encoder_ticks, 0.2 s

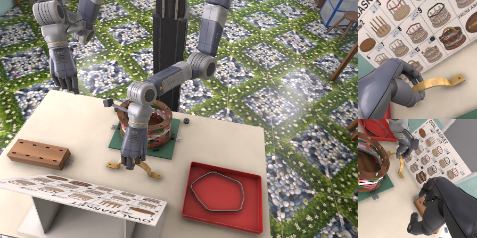R joints 72 29 -63 117 45 -91 -17, 428 -233 217, 0 1 -100, 87 49 0, 24, tips 16 20 107, 17 74 108, 6 43 74, -10 40 66, -21 39 59. L joints -14 34 -20 65 -9 -66 35, 593 0 90, 0 0 -100, -100 1 0, 16, tips 15 -31 124, 24 -62 126, 6 -63 125, -10 -40 62, -21 -40 56. Torso joints 660. Base. Camera 977 170 813, -63 -5 -77, -16 98 7
2869,2380,1328,3378,2562,1015,1859,24,16,20,107,17,74,108,6,43,74,-10,40,66,-21,39,59,1886,2437,1817,2785,1941,1299,2450,16,15,-31,124,24,-62,126,6,-63,125,-10,-40,62,-21,-40,56,660,0,0,2048

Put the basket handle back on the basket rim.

2869,2379,1328,3378,2562,1015,1859,24,17,20,107,17,74,108,6,43,74,-10,40,65,-21,39,59,1887,2456,1823,2833,1952,1235,2430,1,16,-41,122,23,-55,124,6,-59,123,-10,-40,59,-21,-40,54,660,0,0,2048
